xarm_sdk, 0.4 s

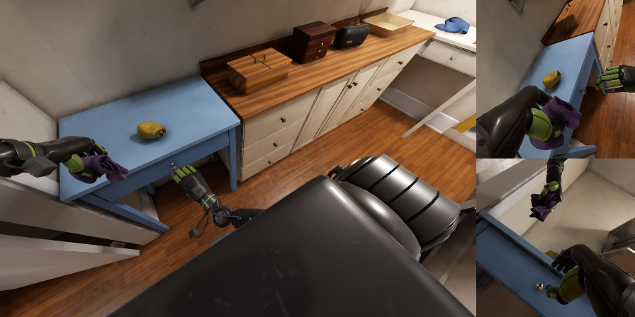R 424 11 90, 86 22 -46, 43 16 89, 38, tips 15 21 124, 21 74 126, 4 73 125, -12 74 121, -27 76 109. L 466 168 259, -1 1 -100, -76 65 1, 15, tips 15 -28 124, 21 -58 126, 4 -59 125, -13 -52 122, -28 -54 109. Base. Camera 81 -38 641, 46 -29 -84, -53 -85 0
right.set_servo_cartesian([424.2, 10.6, 90.4, 117.4, 2.6, 105.7])
right.set_gripper_position(335)
right.move_thumb(15.0, 20.6, 124.4)
right.move_index(21.2, 73.6, 125.8)
right.move_middle(3.7, 73.1, 125.4)
right.move_ring(-12.2, 74.1, 121.4)
right.move_little(-27.5, 75.9, 108.8)
left.set_servo_cartesian([465.7, 167.9, 259.0, 179.4, 0.2, -130.4])
left.set_gripper_position(133)
left.move_thumb(15.2, -28.1, 124.4)
left.move_index(21.3, -57.6, 125.8)
left.move_middle(4.4, -58.6, 125.2)
left.move_ring(-12.5, -52.3, 122.1)
left.move_little(-27.7, -53.5, 109.0)
base.move(0.0, 0.0, 0.0)

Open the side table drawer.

right.set_servo_cartesian([441.6, 10.0, 47.3, 101.8, 1.0, 96.8])
right.set_gripper_position(336)
right.move_thumb(15.1, 20.9, 124.4)
right.move_little(-27.4, 76.1, 108.8)
left.set_servo_cartesian([475.5, 152.8, 251.0, 179.6, 0.2, -131.4])
left.set_gripper_position(104)
left.move_thumb(15.3, -30.0, 124.0)
left.move_index(21.2, -56.2, 125.4)
left.move_middle(4.4, -57.9, 125.0)
left.move_ring(-12.1, -52.2, 121.5)
left.move_little(-27.6, -53.5, 109.0)
base.move(-0.1, 0.1, 0.0)
